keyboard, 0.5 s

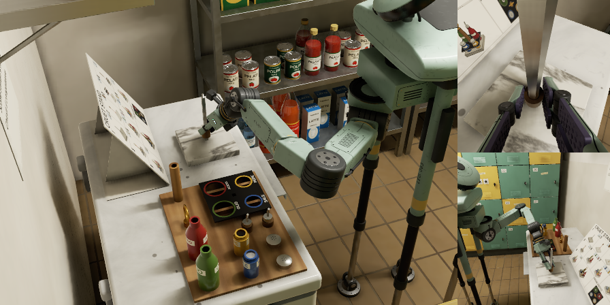R -115 1104 1456, -50 74 46, 67 -1 74, 25. Camera 1181, -3 64 77, 100 4 0

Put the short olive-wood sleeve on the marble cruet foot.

> f13 s1 x10
